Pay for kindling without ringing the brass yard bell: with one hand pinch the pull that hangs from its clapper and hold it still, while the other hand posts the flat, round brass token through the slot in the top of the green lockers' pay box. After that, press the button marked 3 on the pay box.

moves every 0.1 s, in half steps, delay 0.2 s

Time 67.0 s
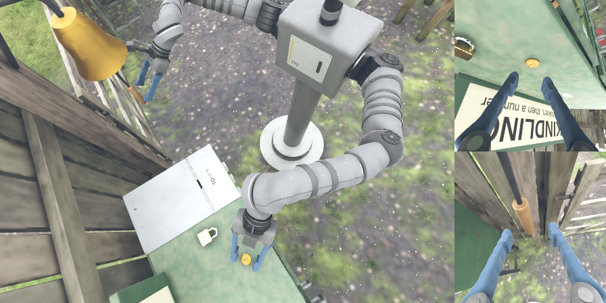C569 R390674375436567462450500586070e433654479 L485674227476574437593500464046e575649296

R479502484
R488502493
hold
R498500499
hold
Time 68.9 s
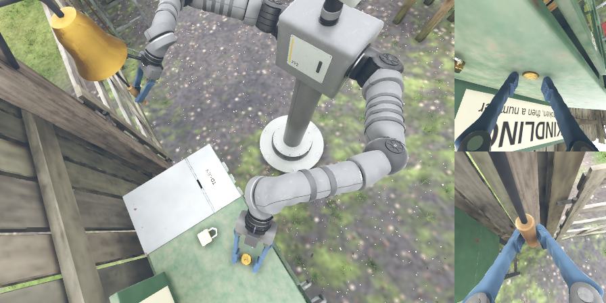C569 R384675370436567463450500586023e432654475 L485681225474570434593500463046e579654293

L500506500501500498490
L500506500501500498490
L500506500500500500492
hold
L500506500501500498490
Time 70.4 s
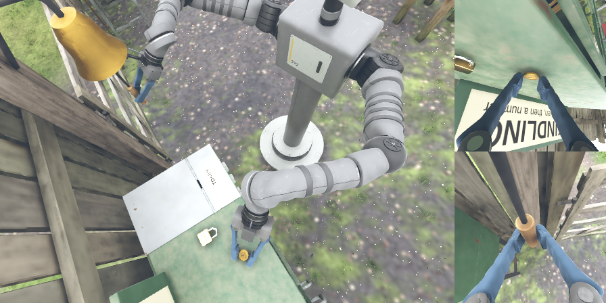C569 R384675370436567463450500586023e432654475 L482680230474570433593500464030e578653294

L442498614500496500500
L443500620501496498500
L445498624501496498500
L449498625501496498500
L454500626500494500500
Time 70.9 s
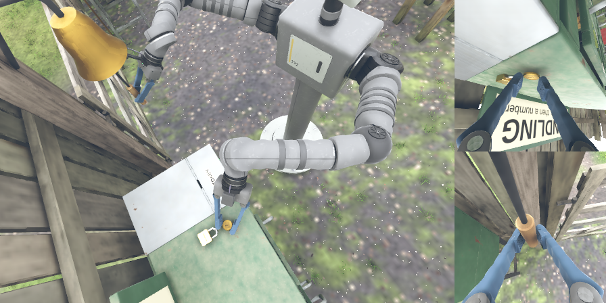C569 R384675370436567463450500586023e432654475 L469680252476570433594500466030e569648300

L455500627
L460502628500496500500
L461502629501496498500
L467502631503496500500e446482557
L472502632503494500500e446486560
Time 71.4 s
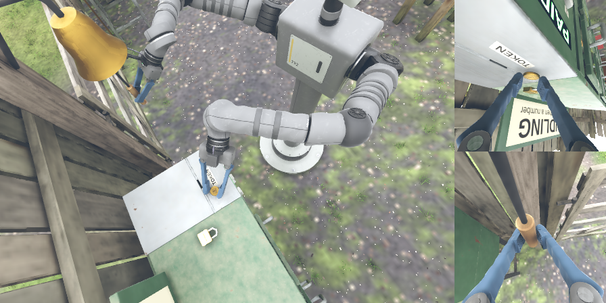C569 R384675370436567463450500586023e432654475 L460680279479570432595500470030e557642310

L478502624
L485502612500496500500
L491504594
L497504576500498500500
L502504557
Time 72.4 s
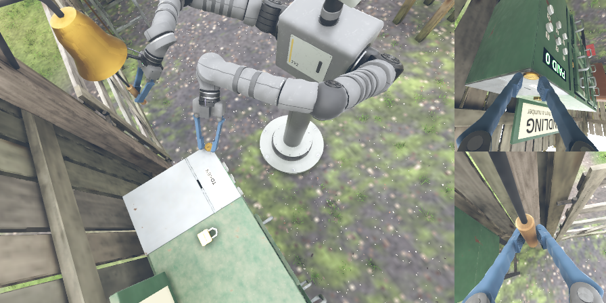C569 R384675370436567463450500586023e432654475 L455681316481570431596500474030e543636327

L500506503
hold
hold
L500500500
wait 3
L500500500500500500513
hold
hold
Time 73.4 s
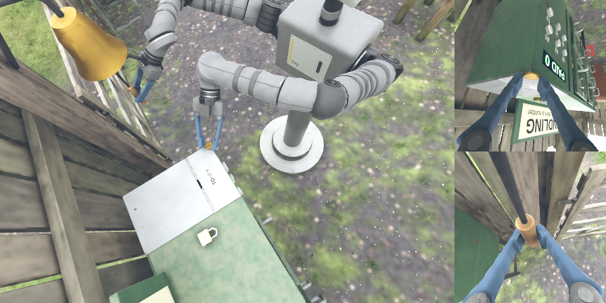C569 R384675370436567463450500586023e432654475 L455681317481570432596500474029e543635328

hold
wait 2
L500502500497500500500
L505510504492500504500
L507516508486500505500e502492507
L507520510484500505500e499488514
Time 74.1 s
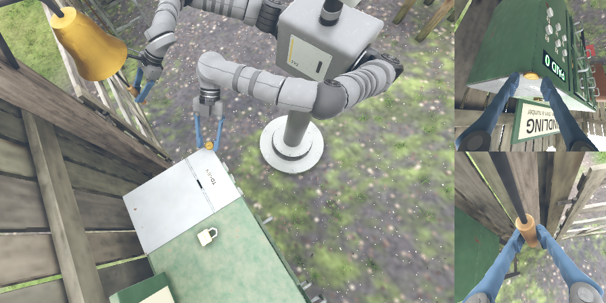C569 R384675370436567463450500586023e432654475 L455681317481570431596500474043e543635328

L504518511481500505500e497484520
L504518511482500504500e493486522
L503514510488500503500e495490519
L501506506493500502500
hold
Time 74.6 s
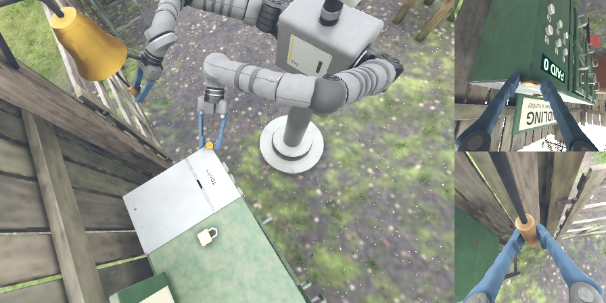C569 R384675370436567463450500586023e432654475 L456685319479561424596500474043e543633330

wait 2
L500502500500500500460
L500502500500500500460
L500502500500500500460
L500500500500500500460
L504500498500498500490
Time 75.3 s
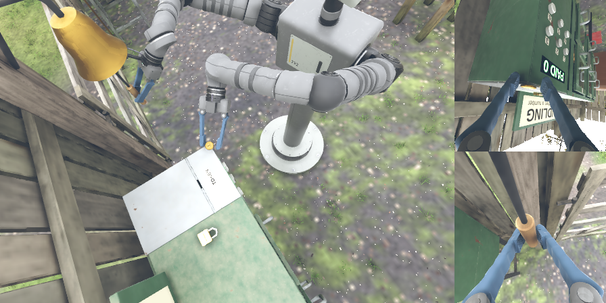C569 R384675370436567463450500586023e432654475 L456686319478558422596500474042e542632332

L502500497500500500490
L502496497500498500490
L500482493
L498468486504496505500
L493454480511488521500
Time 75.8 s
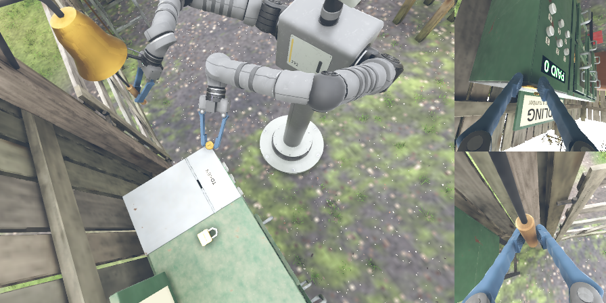C569 R384675370436567463450500586023e432654475 L456686320478558422596500473030e542632332

L490452474521478539500
L486456469528468552500e522502469
L483466467533464558500e522508464
L482474464536460561500e519518459
L482480461538460562500
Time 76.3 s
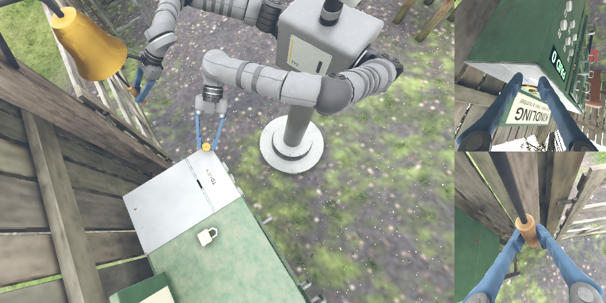C569 R384675370436567463450500586023e432654475 L454677315475562426596524488030e545631329

L483482457539458561500
L481486455540456559500e518524461
L481490455542454557500
L481492453543454556500
L481496453544454554500
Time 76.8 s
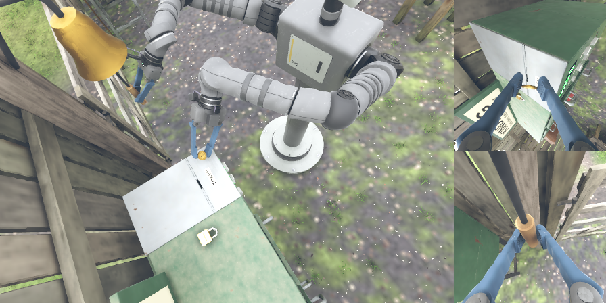C569 R384675370436567463450500586023e432654475 L450673306467570436574561528030e549636320

L482498451544452551500
L482502451546450548500
L484504452547450547500
L485508453549450545500
L486510456550450543500
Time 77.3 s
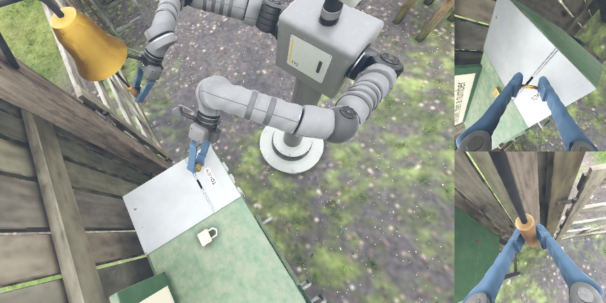C569 R384675370436567463450500586023e432654475 L446672296461575447532565569030e551644313

L489512459551448542500e506534479
L489514461551446539500
L491516465552446537500
L492518471552448535500
L496516476548454529500
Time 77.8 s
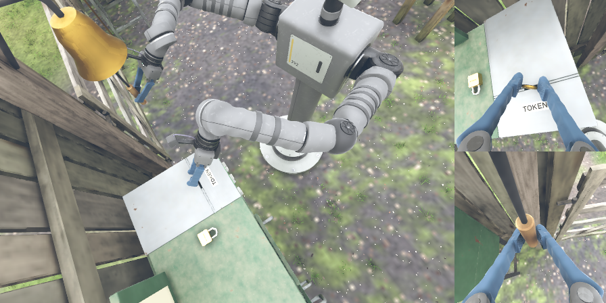C569 R384675370436567463450500586023e432654475 L444674287454579460483537592030e552652309

L496516482540462523500
L499516489528472516500
L498514493517482511500
L500510497
hold
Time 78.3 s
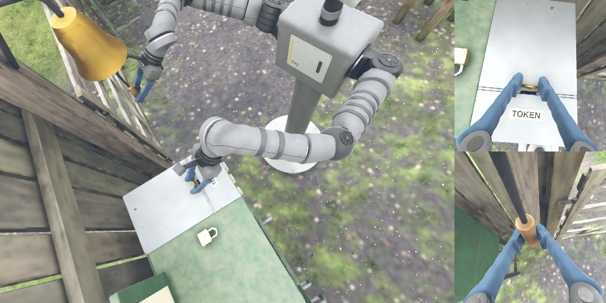C569 R384675370436567463450500586023e432654475 L443678283449581470452503588030e552659306

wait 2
L502500501
L505500504
L509500505
L512502507
L512502507
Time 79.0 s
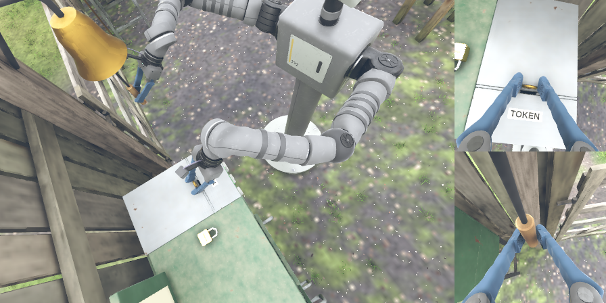C569 R384675370436567463450500586023e432654475 L443679283449581470450501587030e553660305

L511504506501500498500
L505504504
L502506501
hold
L500506500
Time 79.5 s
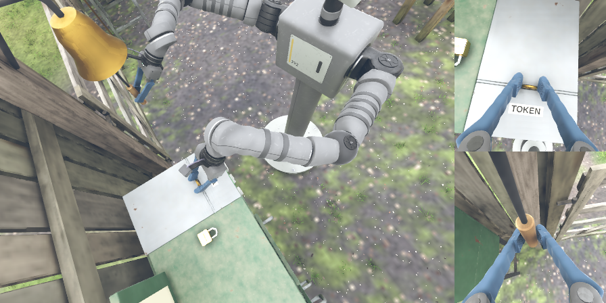C569 R384675370436567463450500586023e432654475 L445680284449581471450500587030e555661303

hold
L500506500
L500506500
L500508500
L500508500
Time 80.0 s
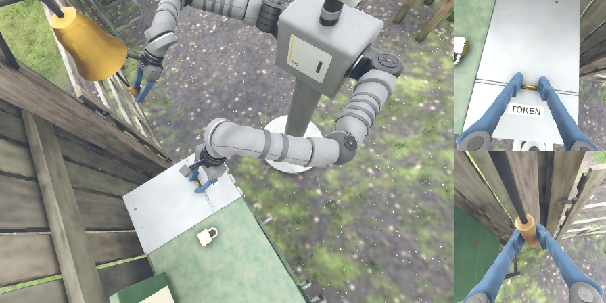C569 R384675370436567463450500586023e432654475 L445681284449581471450500587030e555661303

L500506500
L500504500
hold
hold
L500502500500498500512
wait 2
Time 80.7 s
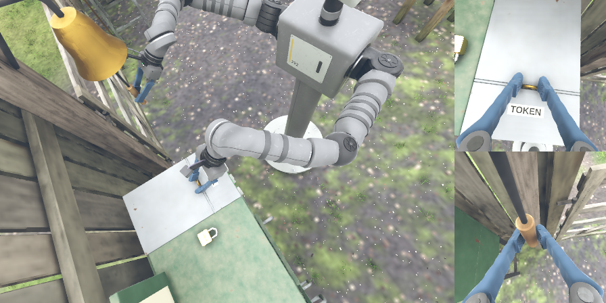C569 R384675370436567463450500586023e432654475 L445682284449581471450500587030e555662303

hold
hold
hold
L499502502
L499498502
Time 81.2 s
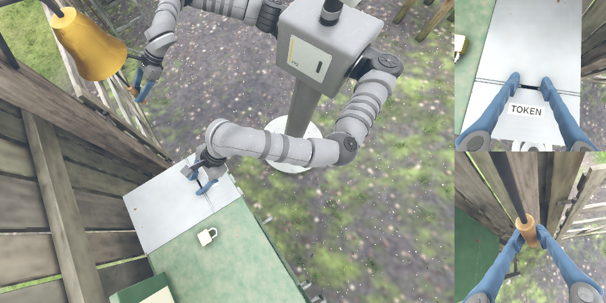C569 R384675370436567463450500586023e432654475 L445682284449581470450500586041e555662303

L500488503
L505472504
L509464505
L508472503
hold
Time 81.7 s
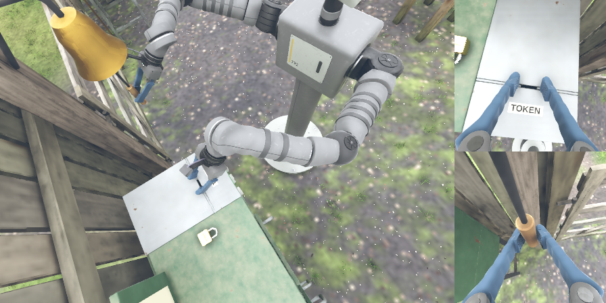C569 R384675370436567463450500586023e432654475 L446679284450581470450500586042e555661303

L502498501
hold
hold
L513488510500500500460
L526476522499500502460
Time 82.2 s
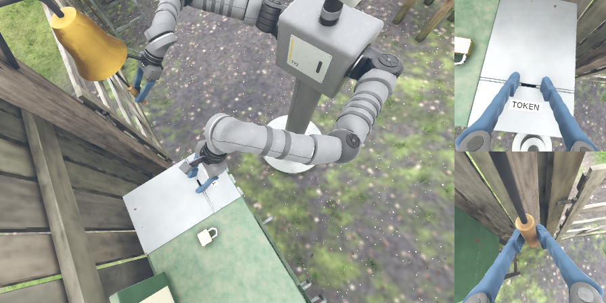C569 R384675370436567463450500586023e432654475 L447676285450581470450500586042e555659304

L549470548498500506460
L565480570494502511463
L580508589492502514500e573528451
L586538599491502515500e575542452
L582572596493500515500e573542458
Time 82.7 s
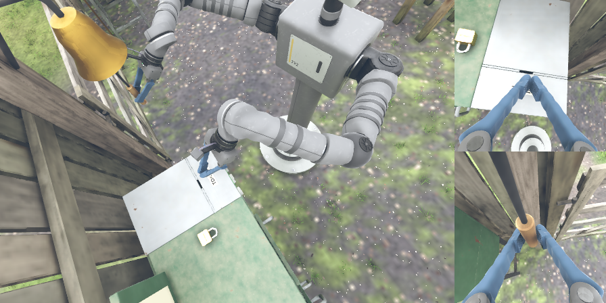C569 R384675370436567463450500586023e432654475 L455673293446578469450500587000e562657300

L574598587493500515500e565542464
L561622575493500512500e555540471
L548636562493500512500e544538479
L532646547494502511500e531542483
L519648535496502512500e520540487
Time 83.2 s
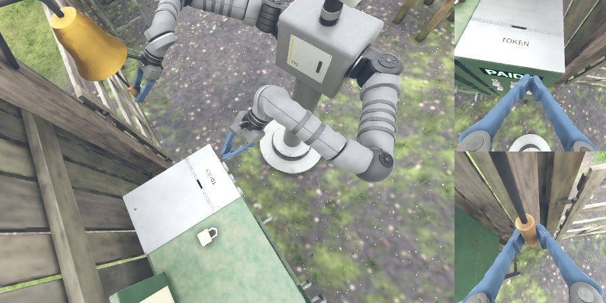C569 R384675370436567463450500586023e432654475 L470690312438569463450501586000e577666291

L503638520496502512500e506530495
L491620508e495490504
L479588494498500506500e485472509
L474558488499500502500e481472508
L471532482e482490507
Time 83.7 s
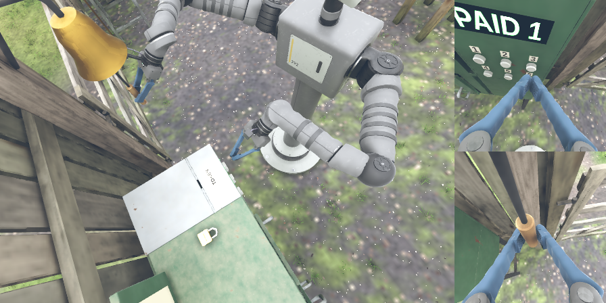C569 R384675370436567463450500586023e432654475 L472718317432562461450500587000e580672289

L472514484e486500505
L474504485e490502503
L479500489
L483500492
L486500495
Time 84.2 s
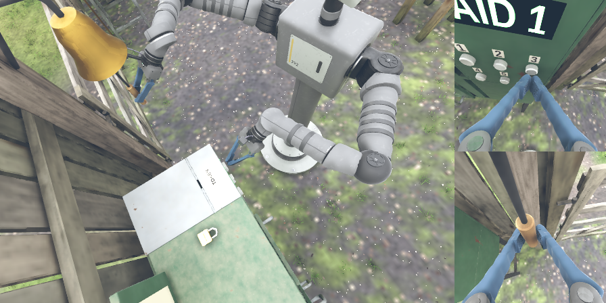C569 R384675370436567463450500586023e432654475 L466724314432561461450500587000e577669290

L489500494
L488500493
hold
L495500496
L503500502
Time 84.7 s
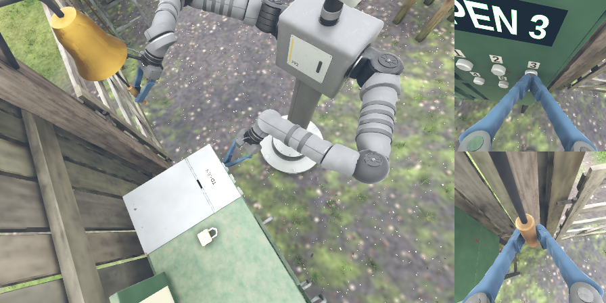C569 R384675370436567463450500586023e432654475 L464724313432562461450500587000e575670291

L514500508
L528500516
L535500520e518488496
L531500516
hold
hold
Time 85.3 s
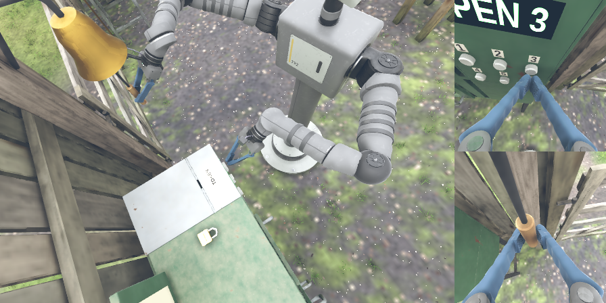C569 R384675370436567463450500586023e432654475 L468724315431561461450500587000e577669290

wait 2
R500500500500500500540 L500500500500500500540
R500500500500500500540 L500500500500500500540
R500500500500500500540 L500500500500500500540
R500500500500500500540 L500500500500500500540
R500500500500500500532 L500500500500500500540
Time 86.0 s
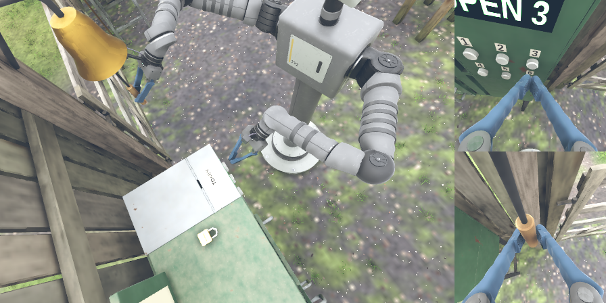C569 R384675370436567463450500586023e432654475 L470724316432561461450500587000e578668290

L500500500500500500540
hold
hold
hold
hold
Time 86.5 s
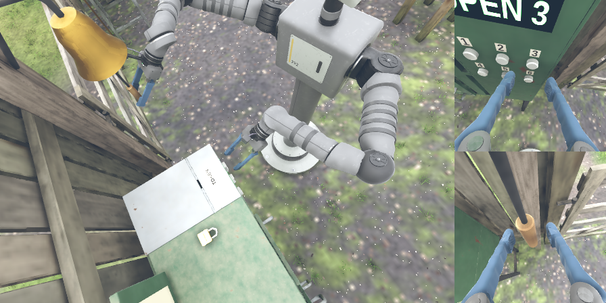C569 R384675370436567463449500586064e432654475 L470724316432561461450500587060e578668290

R511498506 L506496505
R526496515 L520490513
R551492529 L537480521
R573490543 L552474527
R582490548 L554472531
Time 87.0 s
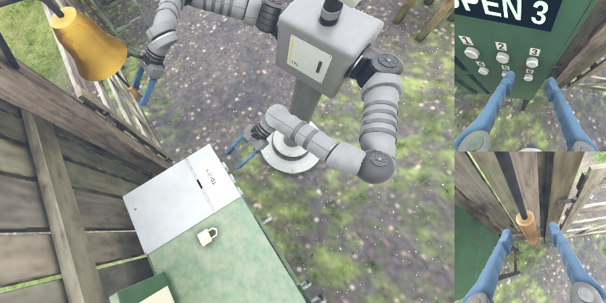C569 R387675372436567463449500586070e432653476 L472723317432561461450500587060e578668290

R580490547 L549474528
R560492534 L535482520
R535496520
hold
hold
